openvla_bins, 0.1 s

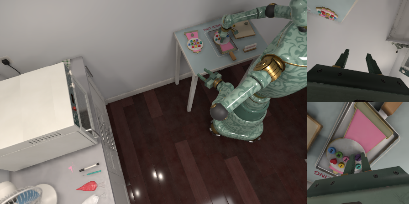R 554 -501 1719, 8 42 90, -37 85 -37, 18. L 334 -200 1453, -61 -58 54, -77 60 -22, 52. Base. Camera 1428, -8 -42 -91

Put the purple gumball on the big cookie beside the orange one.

128 129 131 128 128 128 37 128 128 128 128 128 128 120 128 128 128
